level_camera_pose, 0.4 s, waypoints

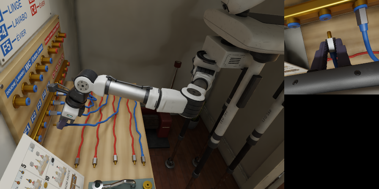R -243 542 489, -46 89 -6, -13 1 99, 18. Camera 709, 7 60 80, 99 -12 0
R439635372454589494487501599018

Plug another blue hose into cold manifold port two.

R438636372454588493487501599000
